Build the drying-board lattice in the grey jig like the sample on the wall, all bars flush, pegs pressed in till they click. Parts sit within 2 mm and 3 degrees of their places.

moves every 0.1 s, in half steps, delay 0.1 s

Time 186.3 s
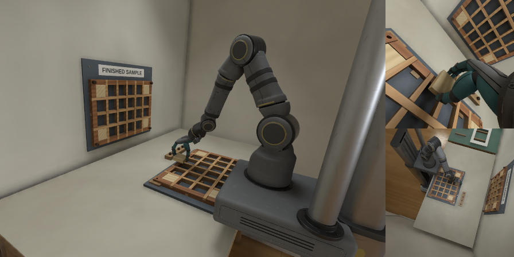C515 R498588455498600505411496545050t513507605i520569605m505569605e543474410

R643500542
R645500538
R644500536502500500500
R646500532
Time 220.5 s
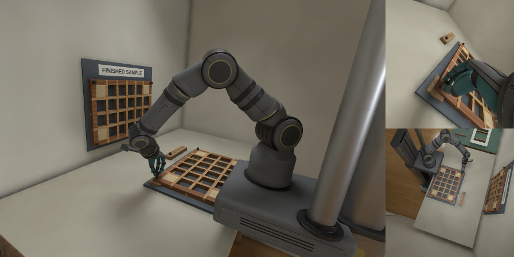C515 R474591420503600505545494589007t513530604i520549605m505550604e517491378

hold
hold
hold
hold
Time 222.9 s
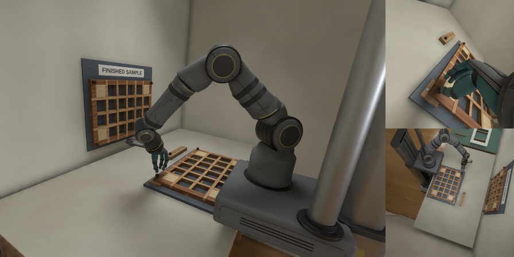C515 R476589423500600500545499589019t512524604i520555605m505555605e520487380

R503522504
R500526502
R500526502i500501500
R502530502
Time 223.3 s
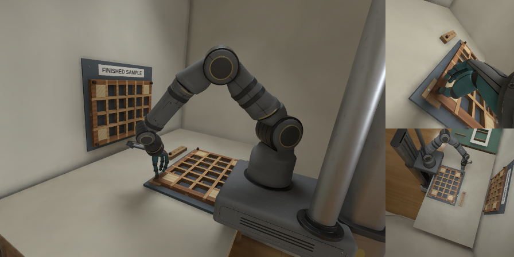C515 R476592423500600500545500589021t513522605i520556605m505556605e519488381

R500526502
hold
R502520502500500498500
Rt501499500
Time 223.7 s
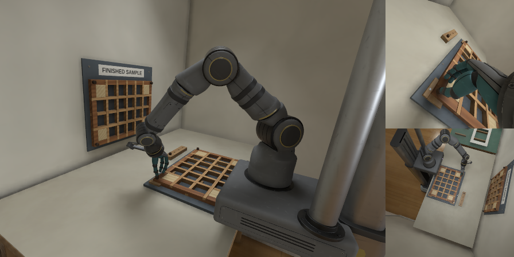C515 R476593423499600500545501589020t512523604i520556605m505556605e518489381

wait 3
Rt501498502
hold
R502510502
R502498502
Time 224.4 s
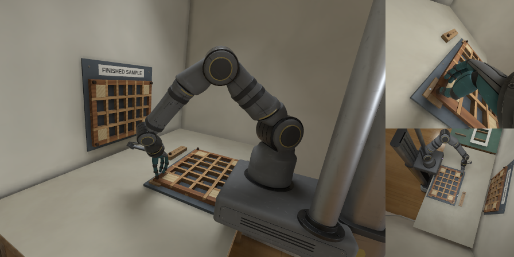C515 R476593423499600499545502589021t513523604i520556605m505556605e518489381

R502486514
R503474534
R503470566t500496500i500503500m501503500
R506476602t500497499
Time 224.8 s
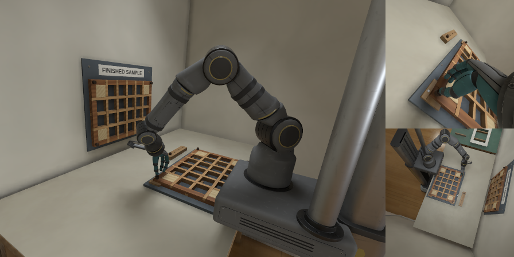C515 R477591425500600499545501589022t513521605i520556605m505556605e519488381

R509488632e492506560
R509494646t500500499e488514570
R509498652
R509498652
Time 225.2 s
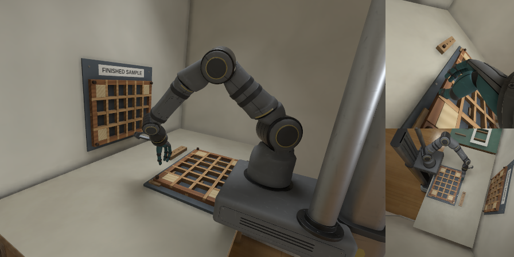C515 R478588443500600499545500589028t513519604i520559605m506559606e518488390

R509500652
R509500652
R510500640
R509502620
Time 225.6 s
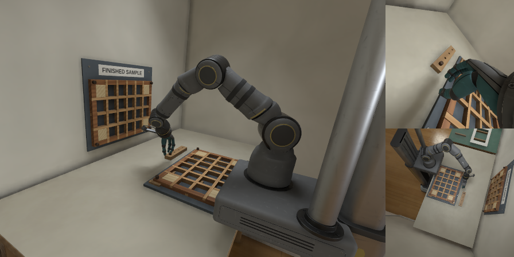C515 R479588467501600499545500589027t513519604i520559605m506559606e516493402

R506504588
R504508556
R502508528
hold
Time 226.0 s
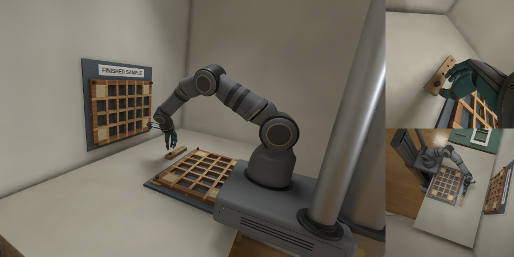C515 R480589484500600499545500589027t513519604i520559605m506559606e516499411

hold
hold
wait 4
R500522502t500501500m500498499
R500542502t500506499i499498500m499496499
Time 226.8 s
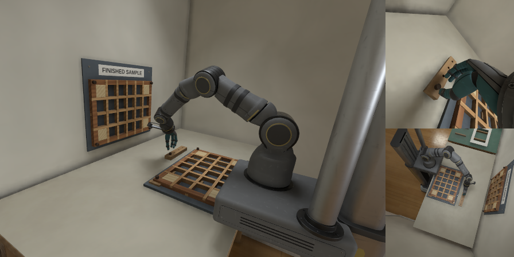C515 R480590485500600500545500589027t513519604i520559605m506559606e516500412

R500550502t500504500i500496500m500495500
R498542502
Rt500502500i500496500m500496500
R500512500t499503500i500496500m500495500
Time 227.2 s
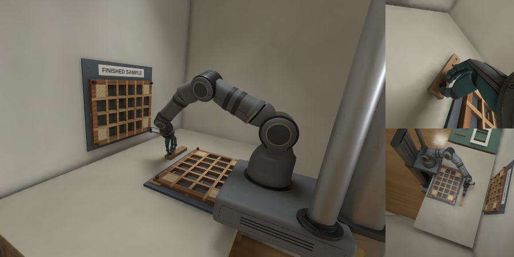C515 R480596485500600500545500589020t513523604i520556605m506555605e514504413

Ri500496500m500495500
Rt500503500i500496500m500495500
Ri500496500m500497500
Rt500501501i500496500m499500500
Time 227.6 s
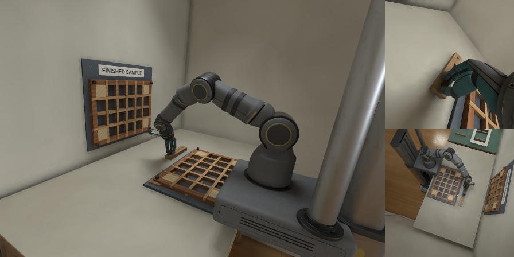C515 R480598485500600500545500589012t513526604i520552605m506550605e514505413

Rt500503499i499499499m500498498
Rt501508498i499498499m500496498
Rt501511496i499497498m500494497
hold
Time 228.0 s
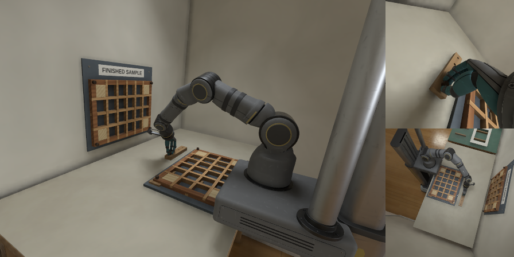C515 R480598485500600500545500589009t513527604i520550605m505548605e514505413

R500486500i499495499m499494498
R500462500
R510440484
R526430458i499494498
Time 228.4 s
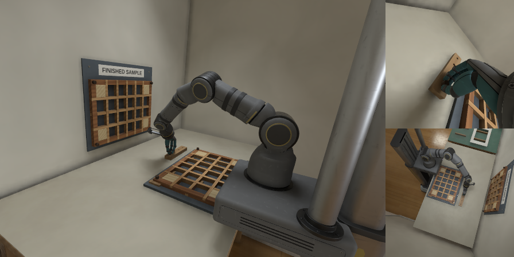C515 R480596485500600500545500589008t513529603i520550605m505548605e514504413

R542438427
R555456405500500500500t500511497m500494498
R564474394t500513496i499493497m500494497
R567490389500500500500t500515495m500493497e543432433
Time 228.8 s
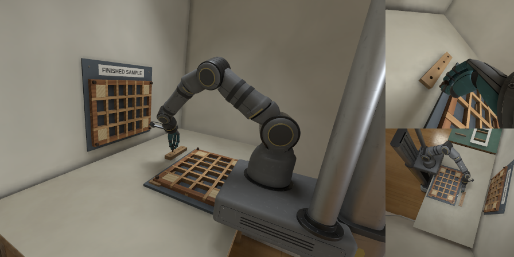C515 R485586476500600500544500590007t513528604i520549605m505547605e518492405

R567496388i499493497
R567500388t500514495
R564500394
R556500407
